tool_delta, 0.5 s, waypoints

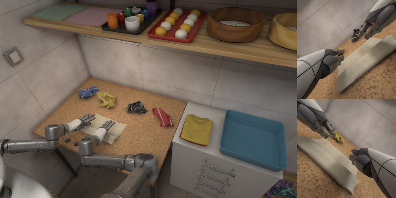R -335 970 661, 7 96 26, 26 -27 93, 38, tips 30 104 101, 29 152 109, 5 166 110, -19 156 106. L -476 971 724, 15 96 22, -52 27 -81, 38, tips 30 -105 101, 28 -152 109, 5 -166 110, -19 -157 105. Base. Camera 1806, -4 69 72, 100 5 0

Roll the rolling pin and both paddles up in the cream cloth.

R500495535486500500499t500500500i500503495m500500500r500500500 L499503534514499500501t499500500i501497497m500500499r500500500 B500500500
